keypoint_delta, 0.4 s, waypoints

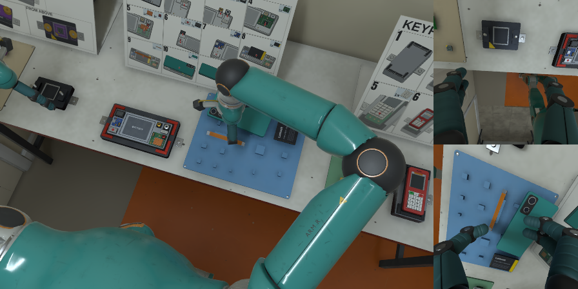R 20 879 362, -3 100 1, -11 -1 99, 54, tips 0 -36 134, 12 36 135, -12 35 136. L -472 804 399, 1 100 1, 96 -1 -29, 126, tips 0 75 145, 12 -74 147, -12 -74 147. Base. Camera 1794, -1 94 33, 100 1 0

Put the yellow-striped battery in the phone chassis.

R583509495546500511460501484t500500500i500500500m500500500 L500500500500500500500500500 B500500500
